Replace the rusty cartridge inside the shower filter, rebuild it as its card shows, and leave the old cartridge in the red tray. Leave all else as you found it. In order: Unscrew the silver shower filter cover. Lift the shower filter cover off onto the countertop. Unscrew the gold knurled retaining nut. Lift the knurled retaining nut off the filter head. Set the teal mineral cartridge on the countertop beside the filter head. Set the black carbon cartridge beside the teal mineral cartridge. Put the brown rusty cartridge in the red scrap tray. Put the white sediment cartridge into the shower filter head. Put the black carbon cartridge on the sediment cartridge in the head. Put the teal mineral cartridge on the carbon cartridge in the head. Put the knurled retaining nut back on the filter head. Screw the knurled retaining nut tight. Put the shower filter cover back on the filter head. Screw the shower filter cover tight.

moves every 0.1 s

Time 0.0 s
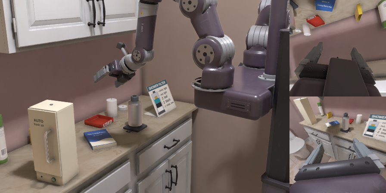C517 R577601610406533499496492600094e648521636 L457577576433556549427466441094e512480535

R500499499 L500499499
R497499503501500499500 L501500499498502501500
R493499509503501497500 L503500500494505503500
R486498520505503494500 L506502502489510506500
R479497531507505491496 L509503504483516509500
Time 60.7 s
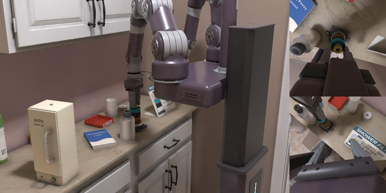C517 R520599658448584485473500596077e561488641 L484620628500600500550500587042e497505592

L500499499500555500500
L500499499501555500500
L501500498500555499500
L500500498500556499500
L500499499500555500500
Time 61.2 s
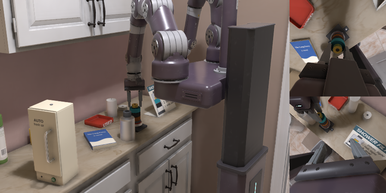C517 R520599658448584485473500596077e561488641 L484620628500600500600500510042e497505592

L500499499501554500500
L500499499500554499500
L500499498500555500500
L500500498501555500500
L501500498500555499500
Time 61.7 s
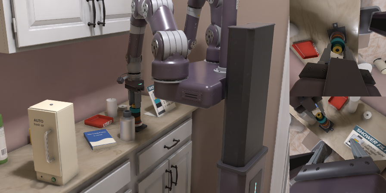C517 R520599658448584485473500596077e561488641 L484620628500600500550500414042e497505592

L500499499500556500500
L500499499501555500500
L500499498500554499500
L500499499500555499500
L500500499501555500500
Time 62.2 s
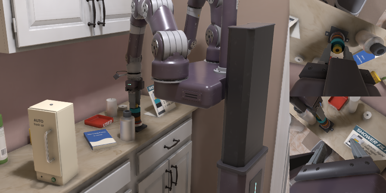C517 R520599658448584485473500596077e561488641 L484620628500600499460500409042e497506592

L500500499501555500500
L500499498500542500500
L500499498500520500500
hold
hold
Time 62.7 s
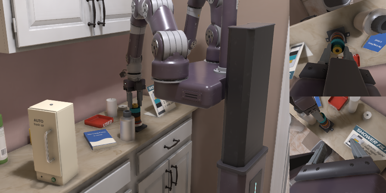C517 R520599658448584485473500596077e561488641 L484620628500600500415499448042e497506592

L500499499500500500480
hold
hold
hold
L500499498500487500500
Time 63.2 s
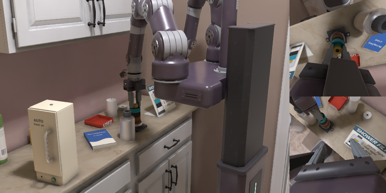C517 R520599658448584485473500596077e561488641 L484620628500600500416500446028e497506592

L500499498500465500493
L500499498500450500504
L500498498500446500500
L500498498500445501500
L500498498500445501500
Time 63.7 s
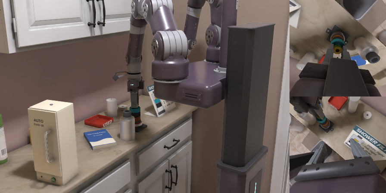C517 R520599658448584485473500596077e561488641 L484620628500600500495500400028e497506592

L500498498500445501500
L500498498499445501500
L500498498499444501500
L500498498499445501500
L500498497499446500500
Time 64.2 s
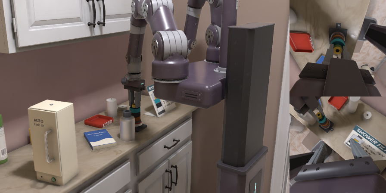C517 R520599658448584485473500596077e561488641 L484620629500600500584500446028e497506592

L500498497500445500500
L500498497500445501500
L500497497499444501500
L500497497499445501500
L501497497499445501500
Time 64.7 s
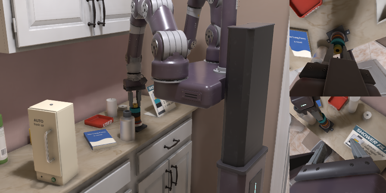C517 R520599658448584485473500596077e561488641 L484620629500600500589500546028e497505591

L501497497500445501500
L501497497500445501500
L501497497499445500500
L501497497499445500500
L501497498499445501500
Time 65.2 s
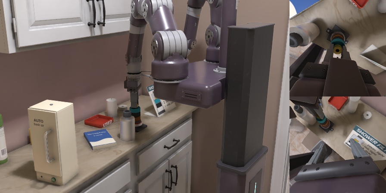C517 R520599658448584485473500596077e561488641 L484620628500600501505499600028e497505591

L501497498499445500500
L501497498499446500500
L501496498499444500500
L501496498499444500500
L501496498499444500500
